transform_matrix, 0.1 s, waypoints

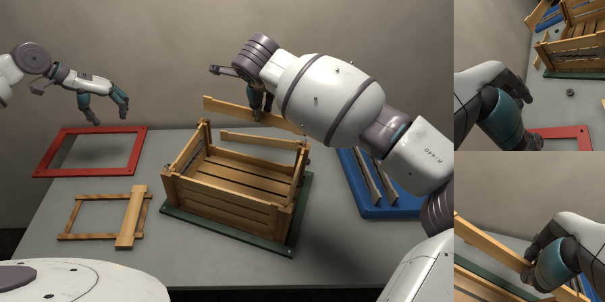R 837 -10 251, -1 -1 -100, 100 -2 -1, 2, tips 22 45 153, 30 68 154, 6 68 154. L 725 449 209, 4 -3 -100, -68 73 -5, 60, tips 21 -18 153, 29 -98 155, 5 -98 155. Base. Camera 191 -175 764, 65 28 -71, 36 -93 -3
right matrix: 0.021 1.000 -0.010 0.837 1.000 -0.021 -0.007 -0.010 -0.007 -0.010 -1.000 0.251; gripper: 0.002; thumb: 0.022 0.045 0.153; index: 0.030 0.068 0.154; middle: 0.006 0.068 0.154
left matrix: -0.732 -0.680 0.036 0.725 -0.681 0.731 -0.032 0.449 -0.005 -0.048 -0.999 0.209; gripper: 0.060; thumb: 0.021 -0.018 0.153; index: 0.029 -0.098 0.155; middle: 0.005 -0.098 0.155
base: 0.000 0.000 0.000

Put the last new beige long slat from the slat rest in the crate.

right matrix: 0.021 1.000 -0.010 0.837 1.000 -0.021 -0.008 -0.011 -0.008 -0.009 -1.000 0.241; gripper: 0.000; thumb: 0.024 0.062 0.147; index: 0.030 0.057 0.150; middle: 0.007 0.062 0.152
left matrix: -0.764 -0.645 -0.001 0.722 -0.645 0.764 0.000 0.464 0.001 0.001 -1.000 0.202
base: 0.001 0.000 0.000
